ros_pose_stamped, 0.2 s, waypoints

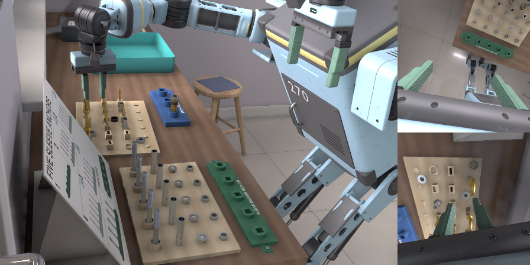R 655 -254 163, 0 -1 -100, 100 6 -1, 34. L 368 278 419, 0 0 -100, 0 -100 0, 110. Base. Camera 907 907 689, -40 -79 -47, -91 41 9
right_pose: {position: {x: 0.6551, y: -0.2541, z: 0.1633}, orientation: {x: 0.684, y: 0.729, z: -0.005, w: 0.001}}
right_gripper: {position: 0.0338}
left_pose: {position: {x: 0.3678, y: 0.2784, z: 0.4186}, orientation: {x: -1.000, y: -0.001, z: 0.000, w: 0.000}}
left_gripper: {position: 0.1100}
base: {forward: 0.0000, left: 0.0000, turn_left: 0.000}

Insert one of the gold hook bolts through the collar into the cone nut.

right_pose: {position: {x: 0.6766, y: -0.2476, z: 0.1605}, orientation: {x: 0.755, y: 0.656, z: -0.003, w: 0.005}}
left_pose: {position: {x: 0.3670, y: 0.2781, z: 0.4185}, orientation: {x: -1.000, y: -0.001, z: 0.000, w: 0.000}}
base: {forward: 0.0002, left: 0.0003, turn_left: 0.000}
